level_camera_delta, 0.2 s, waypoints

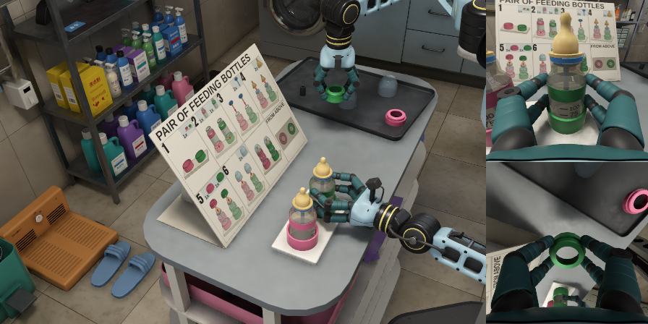R 189 691 1083, 0 100 2, 99 1 -13, 36, tips 19 -25 130, 19 27 131, -19 27 131, -19 -26 131. L 127 762 794, -78 0 62, 62 0 78, 48, tips 19 32 131, 19 -33 131, -19 -33 131, -19 32 131. Base. Camera 832, -5 64 76, 100 7 0

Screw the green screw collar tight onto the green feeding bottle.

R469469367499452499485t500521493i500469486m500468487r500531486 L500500500501500500486t500479494i500532489m500532489r500469490 B500500500
